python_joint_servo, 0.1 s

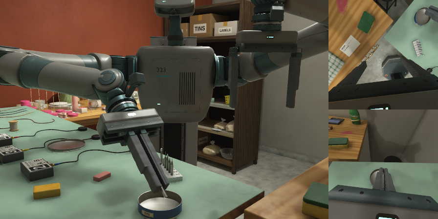R joints 96 39 -100 111 -132 46 -121, 738 -76 954, 67 42 -62, 53 -85 0, 6. L joints 114 37 -91 103 -68 98 -112, 561 174 1079, 0 0 -100, 0 -100 0, 128. Torso joints 617. Camera 1249 -84 1184, -98 3 -17, 3 100 1
right.servo_j([1.673, 0.688, -1.753, 1.932, -2.296, 0.806, -2.107])
right.gripper.move(0.006)
left.servo_j([1.987, 0.639, -1.589, 1.797, -1.193, 1.717, -1.958])
left.gripper.move(0.128)
torso.move(0.617)

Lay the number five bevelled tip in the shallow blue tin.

right.servo_j([1.645, 0.695, -1.750, 1.964, -2.345, 0.822, -2.073])
right.gripper.move(0.000)
